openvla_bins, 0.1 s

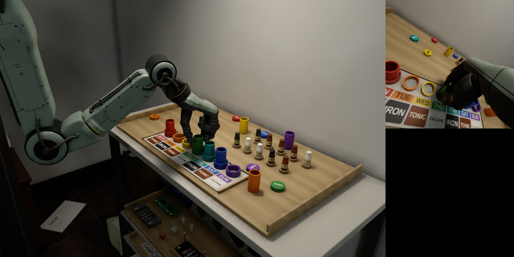R 18 26 1013, -1 90 43, 90 -18 39, 26, tips 19 31 149, 31 75 151, 8 76 150, -13 52 67. Base. Camera 528, 0 -91 -43

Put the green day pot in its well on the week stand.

128 125 127 128 128 128 66 128 126 128 128 130 128 128 130 128 128 128 128 128 128 128
